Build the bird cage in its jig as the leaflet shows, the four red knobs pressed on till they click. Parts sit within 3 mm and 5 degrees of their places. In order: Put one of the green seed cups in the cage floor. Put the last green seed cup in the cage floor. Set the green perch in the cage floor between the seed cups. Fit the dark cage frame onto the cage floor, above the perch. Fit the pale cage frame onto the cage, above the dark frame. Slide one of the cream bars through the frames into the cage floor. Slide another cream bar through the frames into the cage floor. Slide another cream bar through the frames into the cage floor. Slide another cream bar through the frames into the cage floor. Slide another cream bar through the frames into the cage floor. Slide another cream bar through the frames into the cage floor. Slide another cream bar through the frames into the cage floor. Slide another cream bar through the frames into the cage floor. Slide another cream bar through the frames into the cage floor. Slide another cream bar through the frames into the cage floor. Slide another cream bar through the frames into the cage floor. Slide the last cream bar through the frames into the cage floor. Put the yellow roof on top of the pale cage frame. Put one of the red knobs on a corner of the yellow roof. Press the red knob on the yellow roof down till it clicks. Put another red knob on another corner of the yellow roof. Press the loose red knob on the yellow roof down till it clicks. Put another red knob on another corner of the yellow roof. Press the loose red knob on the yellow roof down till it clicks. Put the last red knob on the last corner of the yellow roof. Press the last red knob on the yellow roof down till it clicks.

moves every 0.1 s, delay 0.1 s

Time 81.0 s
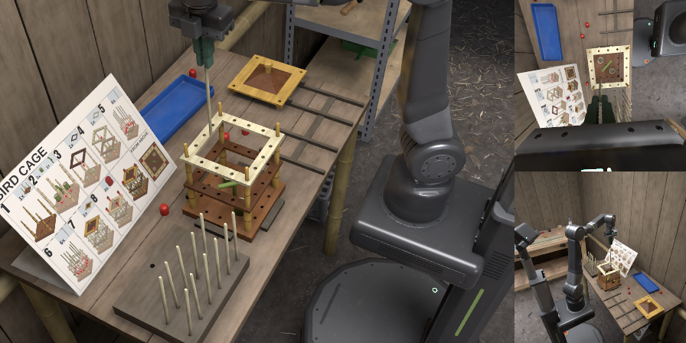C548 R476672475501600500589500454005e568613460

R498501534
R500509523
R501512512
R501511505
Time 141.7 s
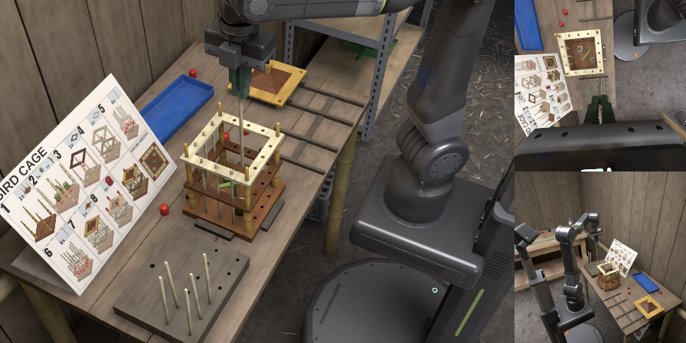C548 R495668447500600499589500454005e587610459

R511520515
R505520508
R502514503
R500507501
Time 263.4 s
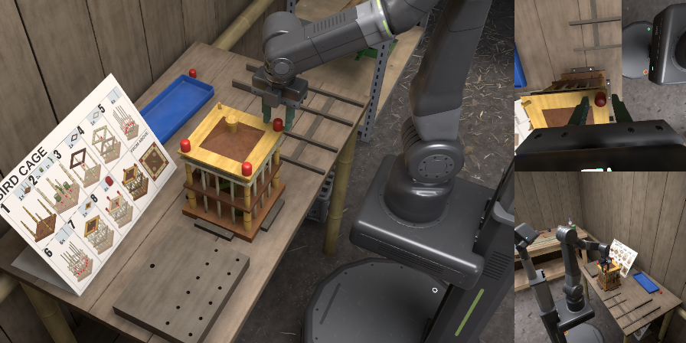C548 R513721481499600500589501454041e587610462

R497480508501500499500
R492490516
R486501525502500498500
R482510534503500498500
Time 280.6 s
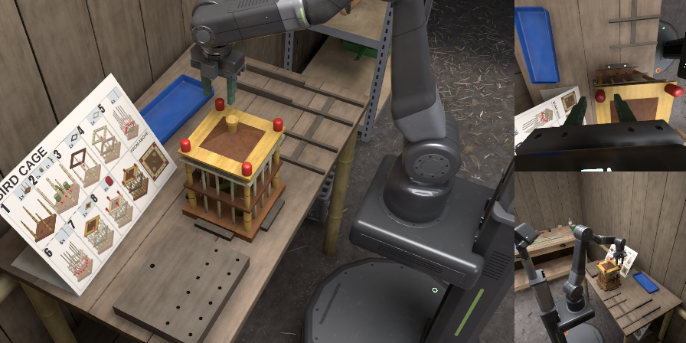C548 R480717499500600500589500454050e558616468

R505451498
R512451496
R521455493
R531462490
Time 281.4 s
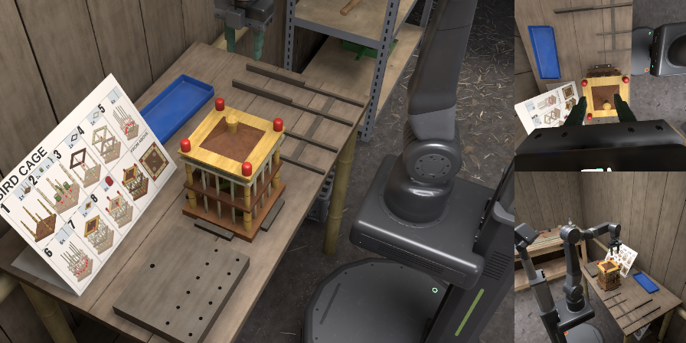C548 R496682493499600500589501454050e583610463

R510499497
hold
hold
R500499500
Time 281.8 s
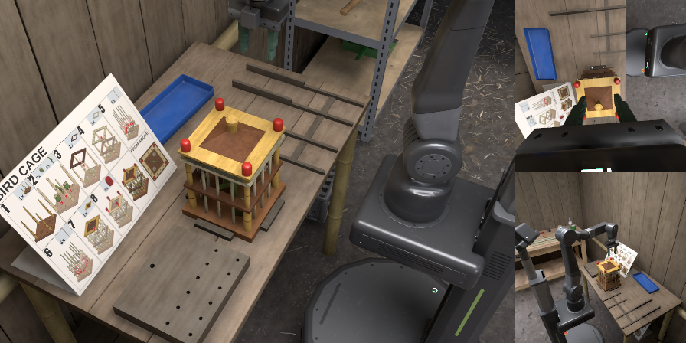C548 R502681492499600500589500454050e589610462

hold
hold
hold
hold
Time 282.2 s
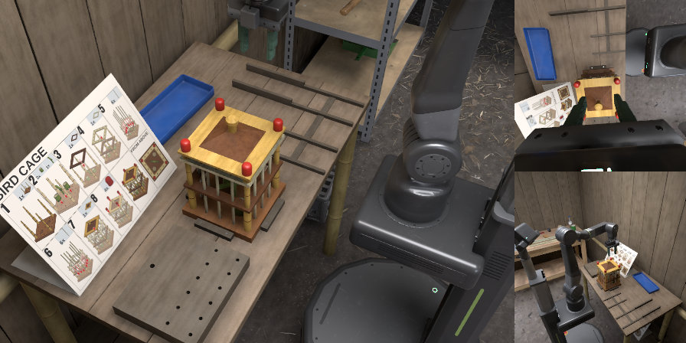C548 R502681492500600500589500454050e589610462

hold
hold
hold
hold
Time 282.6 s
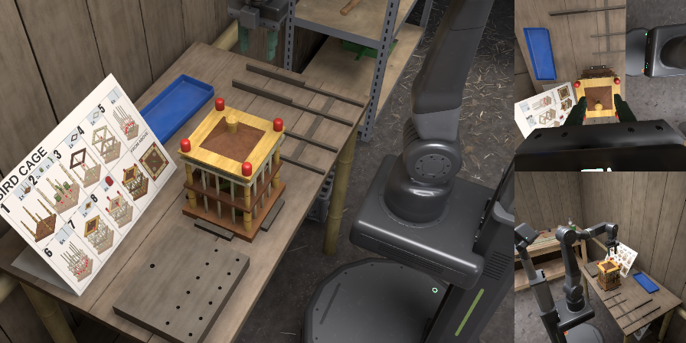C548 R501681492500600500589500454050e589610462

hold
hold
hold
hold
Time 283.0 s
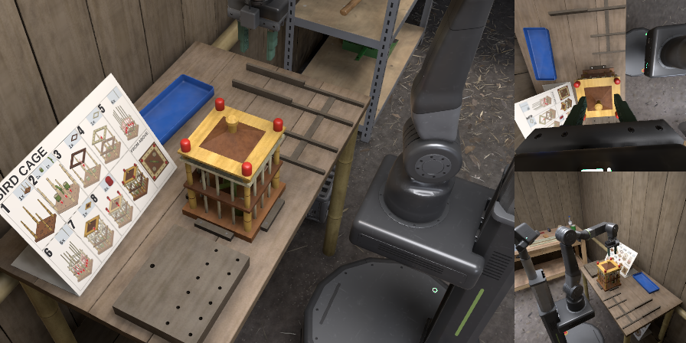C548 R501681492500600500589500454050e589610462

done
